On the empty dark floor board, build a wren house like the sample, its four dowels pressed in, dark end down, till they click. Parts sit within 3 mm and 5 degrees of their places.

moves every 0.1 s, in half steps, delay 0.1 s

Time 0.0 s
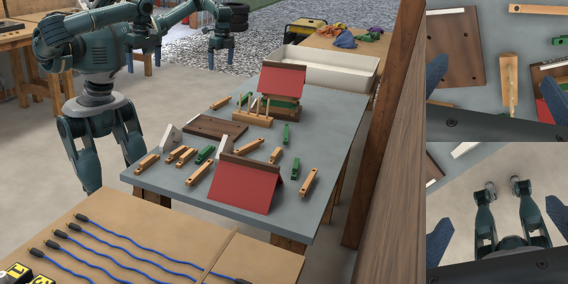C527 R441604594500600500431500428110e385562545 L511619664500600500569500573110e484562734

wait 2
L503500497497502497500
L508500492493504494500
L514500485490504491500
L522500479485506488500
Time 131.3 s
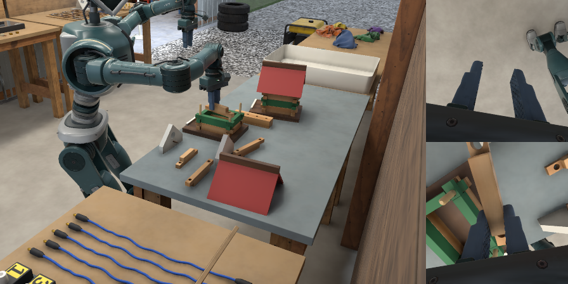C527 R510639602504600495419501441017e478587538 L472612714500600500457500410034e409583748

R569448569506598500500
R567452569504598501500
R568462567504596501500
R556510556502580499500
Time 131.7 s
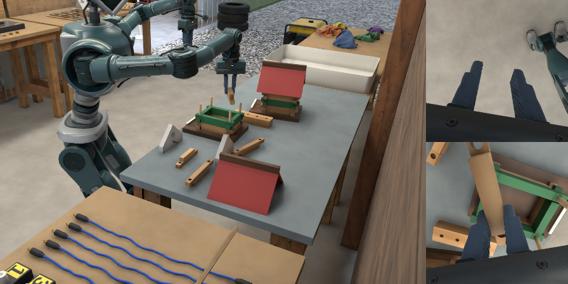C527 R524629617500600496400500509017e480583561 L472612714500600500457500410034e409583748

R543560540502560499500
R526578521500534498500
R511566507
R502536499
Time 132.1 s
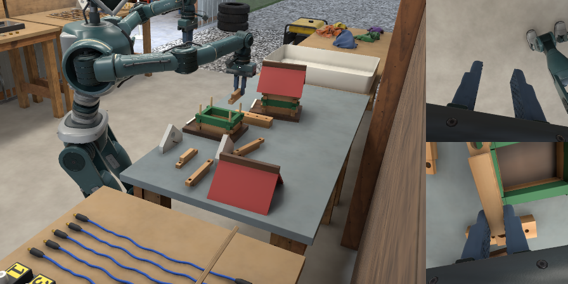C527 R531638624498600498410500544017e479588571 L472612714500600500457500410034e409583748

hold
R500502498
hold
R500500500
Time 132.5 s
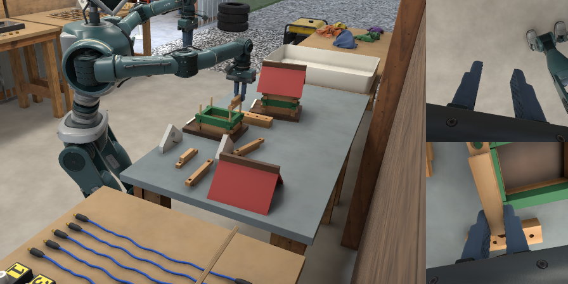C527 R531643624499600497410500544017e480590571 L472612714500600500457500410034e409583748

hold
hold
R502498500
hold
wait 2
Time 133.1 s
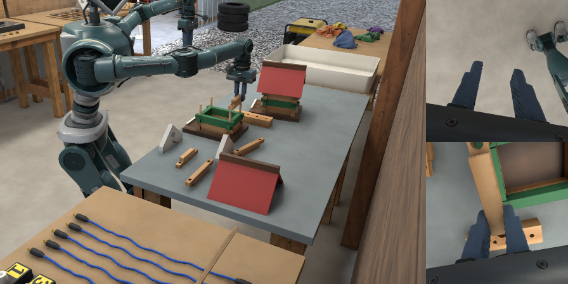C527 R531642624499600497410500544017e480590571 L472612714500600500457500410034e409583748

R498502500
R496506501
R494508500
R494510500501502502500
R496510501
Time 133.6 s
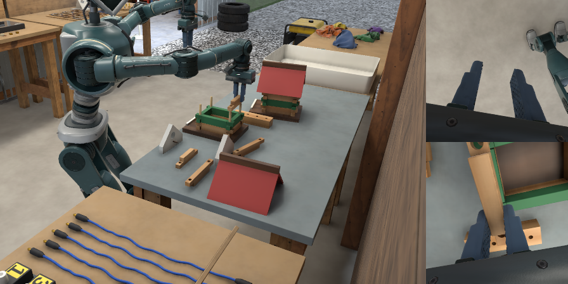C527 R530644625499600498410500544017e480591570 L472612714500600500457500410034e409583748

R498510500
R500510500
R500512500
R500508500
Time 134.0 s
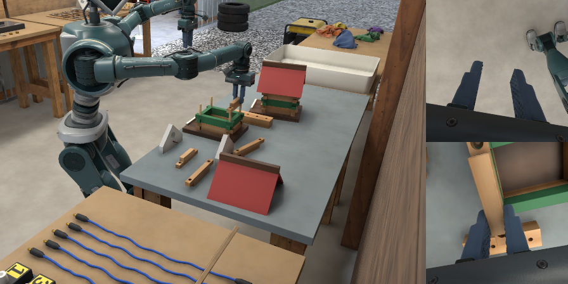C527 R530646625498600498411499545017e480592570 L472612714500600500457500410034e409583748

hold
R500500500
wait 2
R500520500
R500540498
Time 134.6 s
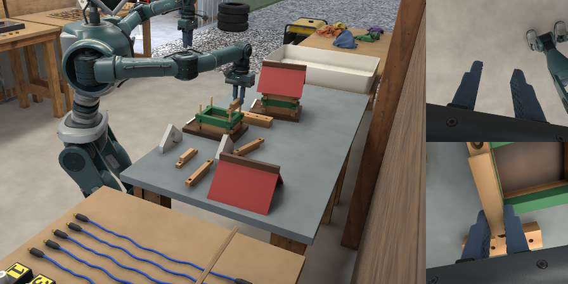C527 R530647625498600498411499545017e480592570 L472612714500600500457500410034e409583748

R500542498
R502530500
R500524500
R500520500
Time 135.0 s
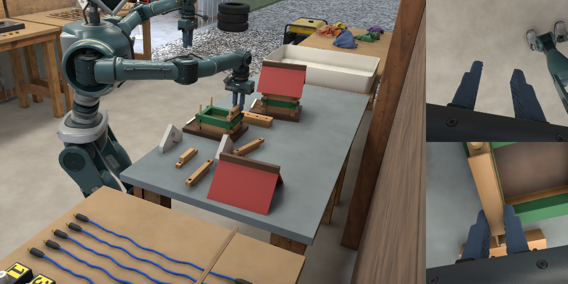C527 R530655624498600498411499545017e480596570 L472612714500600500457500410034e409583748

R500512500
R500504500
hold
hold
R500500500500500500500
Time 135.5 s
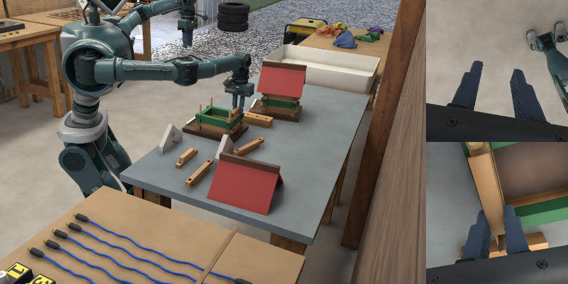C527 R530656624498600497411500545017e480597571 L472612714500600500457500410034e409583748

hold
hold
hold
R500500500500500500518
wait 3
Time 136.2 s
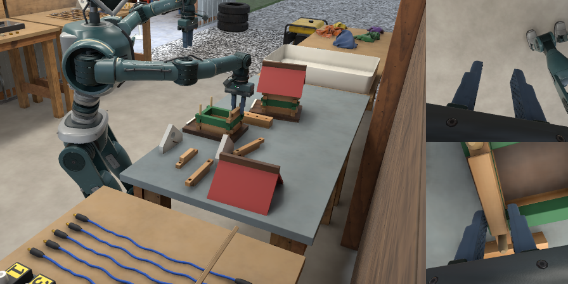C527 R530656624498600498411500545035e480597570 L472612714500600500457500410034e409583748

hold
hold
R500490500
R500466500
R494442492
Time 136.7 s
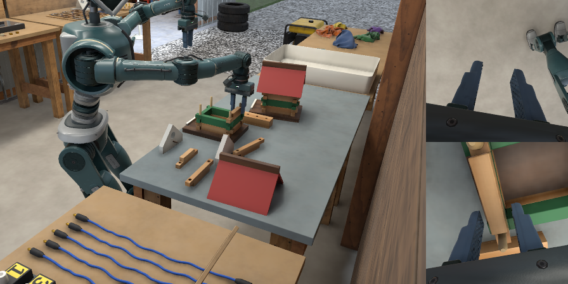C527 R530653624498600497411500545035e480596570 L472612714500600500457500410034e409583748

R476426471
R457432443
R437470422
R426506409
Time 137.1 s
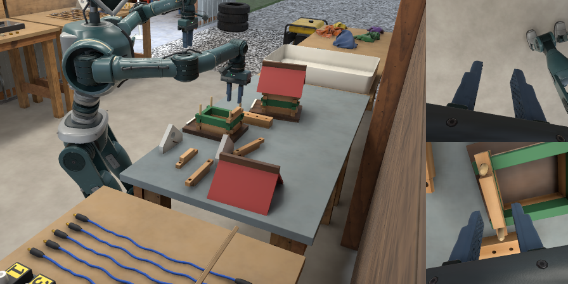C527 R522641614499600498411501545035e481589553 L472612714500600499457500410034e409583748

R420524401501500502500
R417526398
R415528396
R415528396500498502500
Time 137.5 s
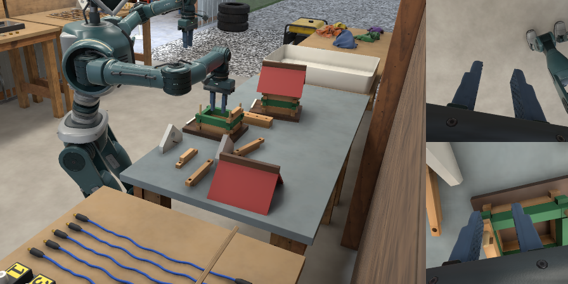C527 R506646593500600499411500545035e474592526 L472612714500600499457500410034e409583748

R415528396
R420534401
R431558416500500500500
R447578435
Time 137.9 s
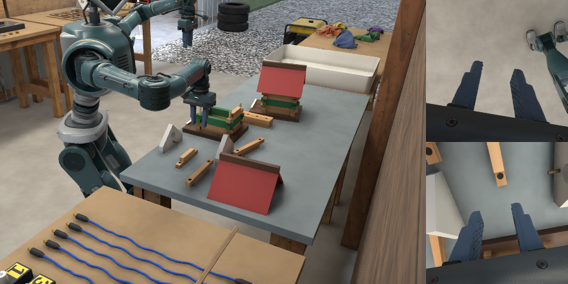C527 R489654573500600499410501544035e460596505 L472612714500600499457500410034e409583748

R470576463
R489560487
R498532500
hold
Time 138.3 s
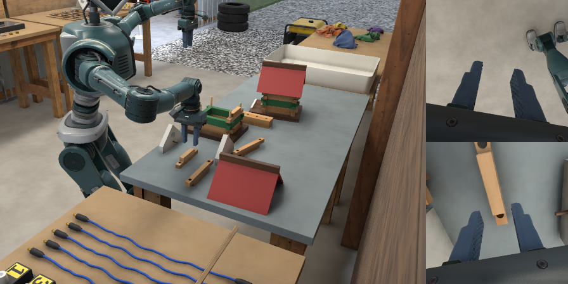C527 R485666568500600498410501544035e455601501 L472612714500600500457500410034e409583748

R500500500
hold
hold
R502504500
R502522500
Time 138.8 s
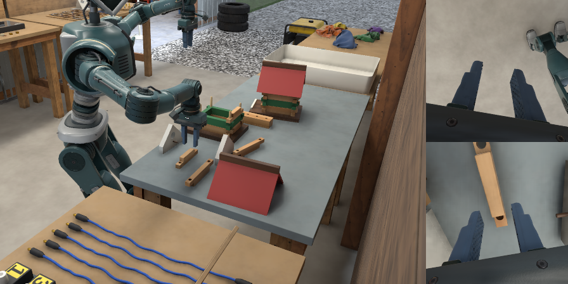C527 R486667568500600498410501544035e455601501 L472612714500600500457500410034e409583748

R502542500
R500552500e503516505
R502550500502500500500e503512505
R500532500
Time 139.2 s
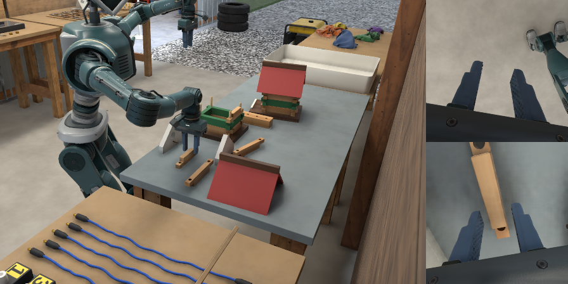C527 R486676569500600499410500544035e456604502 L472612714500600500457500410034e409583748

hold
R500500500
R500498500500500500465
hold
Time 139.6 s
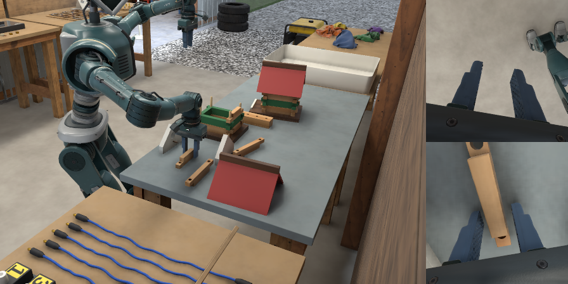C527 R486678568500600499410500544029e456605502 L472612714500600500457500410034e409583748

hold
hold
hold
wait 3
R500474500
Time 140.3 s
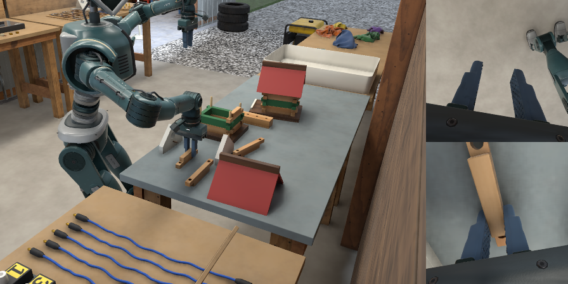C527 R486678568500600499410500544017e456605502 L472612714500600500457500410034e409583748

R501442502
R504410516
R506392533
R513394563
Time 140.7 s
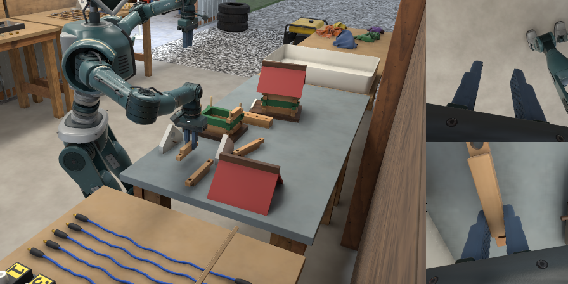C527 R486664571500600499410500544017e458599503 L472612714500600500457500410034e409583748

R518410589
R523436611e572468597 Le500502500
R526456624498500500500e570474613
R526468631e561482623
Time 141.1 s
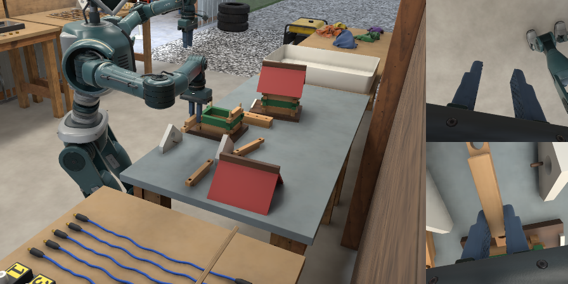C527 R490648587499600499410500544017e468593515 L472612714500600500457500410034e409583748

R526472631e548484626
R526474631e534480624
R526474631e523486628
R527476629e511488627
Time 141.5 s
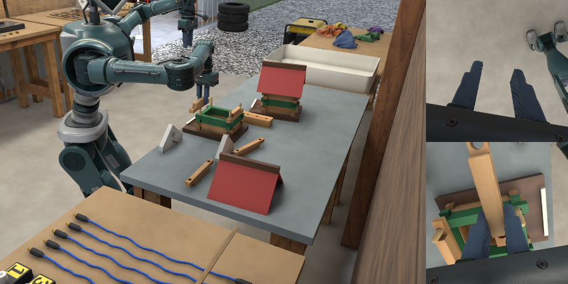C527 R496641618499600498410500544017e480589549 L472612714500600500457500410034e409583748

R525486620
R518514581
R511538538
R506534508
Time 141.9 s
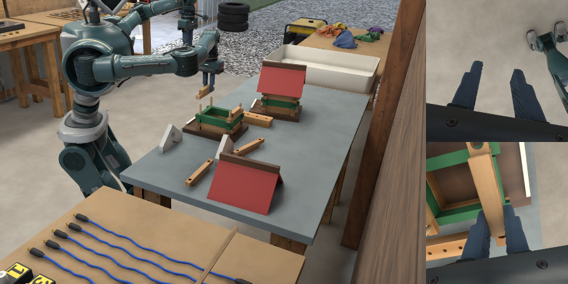C527 R500640639499600498410500544017e480589568 L472612715500600500457500410034e409583748

hold
hold
hold
hold
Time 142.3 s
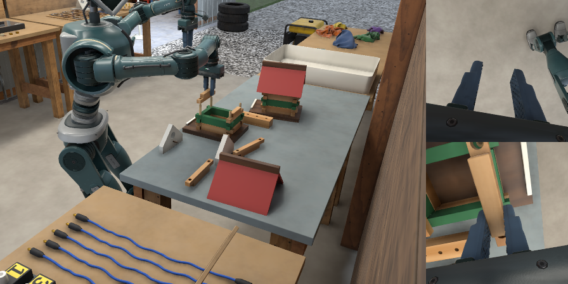C527 R500643640500600499410500544017e480590568 L472612714500600500457500410034e409583748

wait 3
R500504500
R498508500
R498512500
R498512500
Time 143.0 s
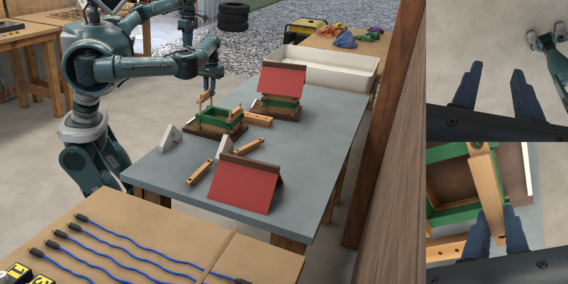C527 R500644640500600499410500544017e480591567 L472612714500600500457500410034e409583748

R498512500
R500512500
R500510500
hold
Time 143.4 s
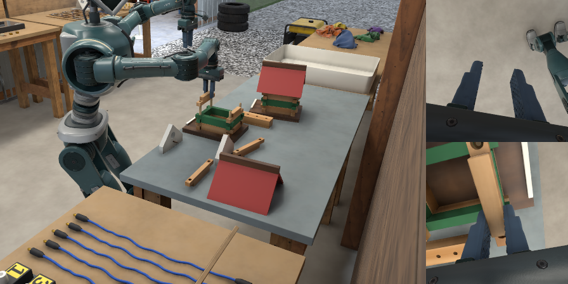C527 R500647639500600499410500544017e480592567 L472612714500600500457500410034e409583748

hold
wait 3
R498498501
hold
hold
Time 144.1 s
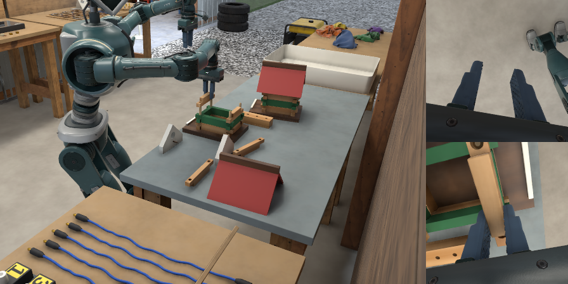C527 R500647640500600498410500544017e480592567 L472612714500600500457500410034e409583748

hold
R500520500
R500538500
R500542500
R500532500
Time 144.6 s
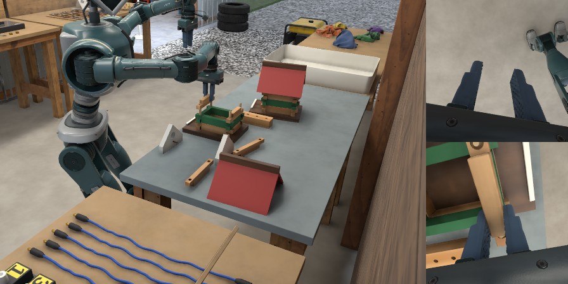C527 R500652640500600498410500544017e480595567 L472612714500600500457500410034e409583748

R498524500
R498520500
R500514500502500500500
hold
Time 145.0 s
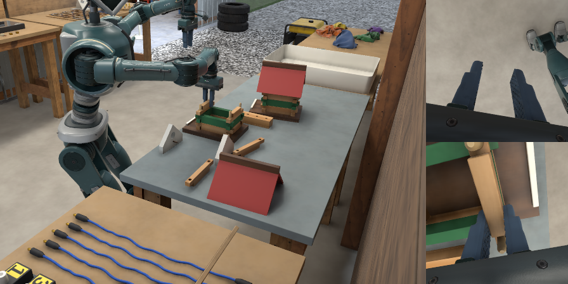C527 R500657640500600499410501544017e480597567 L472612714500600500457500410034e409583748

hold
hold
R500500500
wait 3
R500500500500500500518
hold
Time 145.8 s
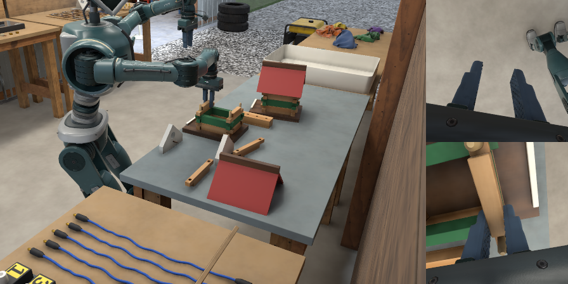C527 R500657639500600499410500544017e480597567 L472612714500600500457500410034e409583748

hold
hold
hold
R502500500
R500490500
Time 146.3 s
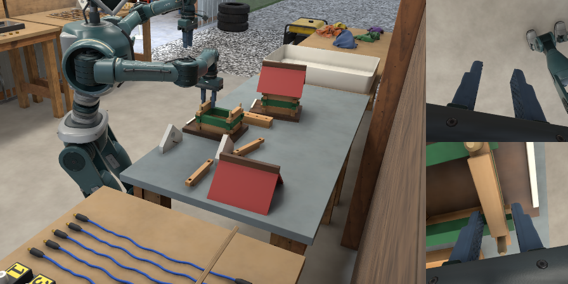C527 R500657639500600499410500544035e480597567 L472612714500600500457500410034e409583748

R498466500
R507446487500502500500
R533442459500506500500
R559452430500512500500
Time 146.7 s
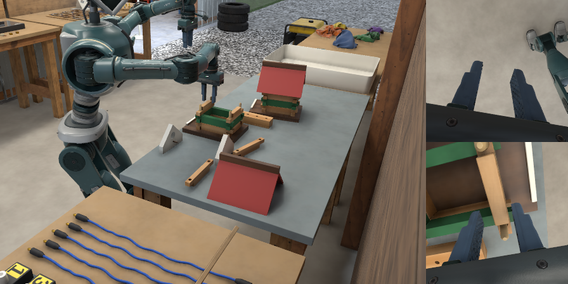C527 R501649638500600499411500545035e480594566 L472612715500600500457500410034e409583748

R577470410500516500500
R583484402500516500500
R586490398500516500500
R588490399498516500500
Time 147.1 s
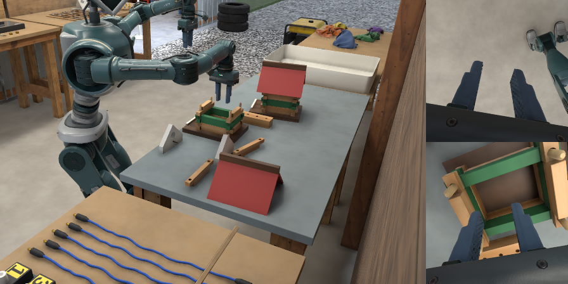C527 R519643616499600500417500555035e480590551 L472612714500600500457500410034e409583748

R588490399498518500500
R585502402500518500500
R582528405500516500500
R570560419498512500500
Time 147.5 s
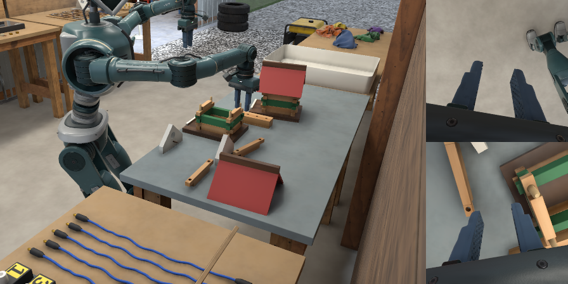C527 R537644595499600500424499565035e480591546 L472612714500600500457500410034e409583748

R547592444499508498500
R526602470499506498500
R511588488
R504560501
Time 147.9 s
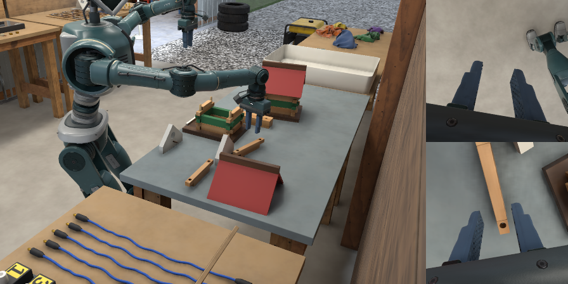C527 R544663586499600499428500569035e480600548 L472612714500600500457500410034e409583748

R500528502
R500508502
hold
hold
hold
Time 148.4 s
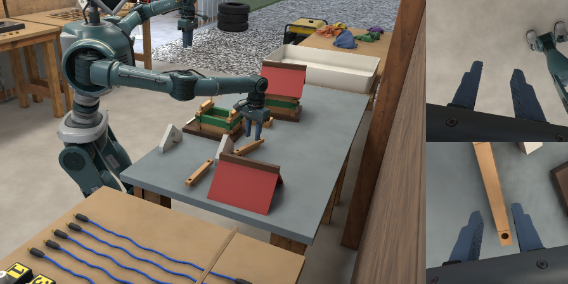C527 R544666587499600499428500569035e480602549 L472612714500600500457500410034e409583748

R500522500
R500544500502500500500
R498558500
R500552502
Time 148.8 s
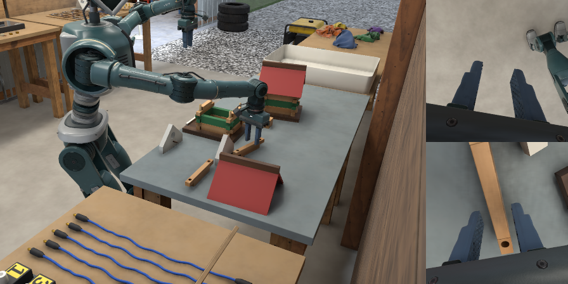C527 R544674587499600500428500569035e479606550 L472612714500600500457500410034e409583748

R500532500
hold
R500500500
R500500500500500500465
R500500500
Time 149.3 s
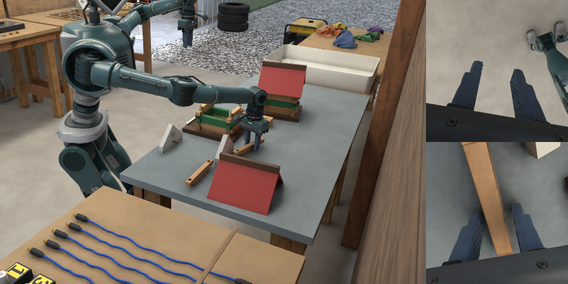C527 R544678587499600500428500569035e479608551 L472612714500600500457500410034e409583748

hold
hold
hold
hold
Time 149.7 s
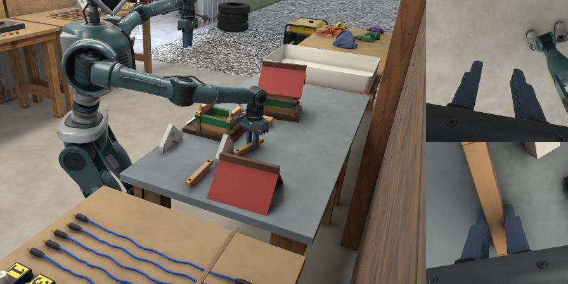C527 R544678587499600499428500569017e479608551 L472612714500600500457500410034e409583748

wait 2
R500476500
R500446500
R500412500
R498390501500502500500
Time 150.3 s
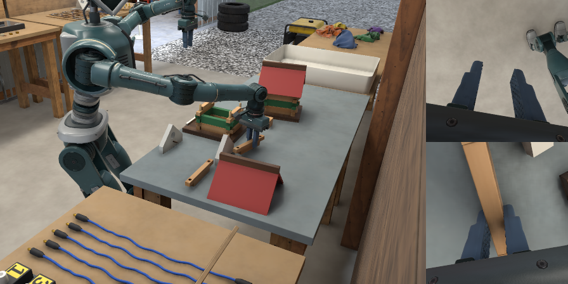C527 R544671587499600499428500569017e480603549 L472612714500600500457500410034e409583748

R495378513500508502500
R487380526500520502500
R475402558500542500500
R462430583500562500500
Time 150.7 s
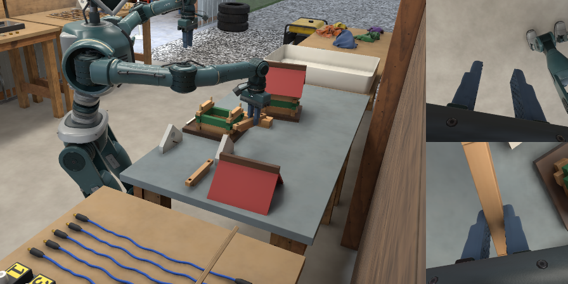C527 R542649589499600500433500574017e480593548 L472612714500600500457500410034e409583748

R453466604500576502500
R448490613500584500500
R445504618500588500500
R448506615500588500500
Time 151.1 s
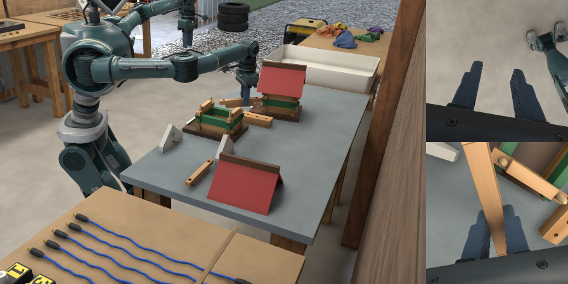C527 R532639613499600499486501599017e481589560 L472612714500600500457500410034e409583748

R450510607502582500500
R457518594502572500500
R474532560502546500500
R490542524500522500500
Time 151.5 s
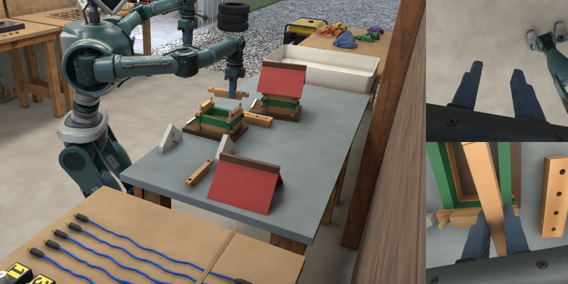C527 R522642634499600500540500592017e479591573 L472612714500600500457500410034e409583748

R499530504
R500512500
R500500500
hold
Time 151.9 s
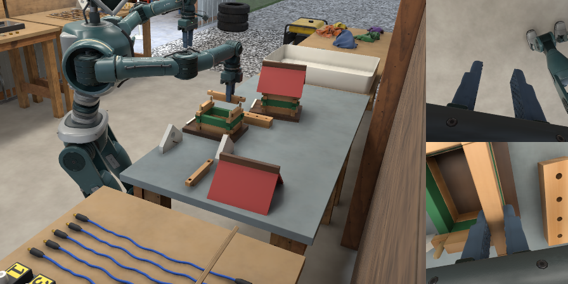C527 R522647636499600500545500590017e479593574 L472612714500600500457500410034e409583748

hold
R498504500
R496508499
R496510499
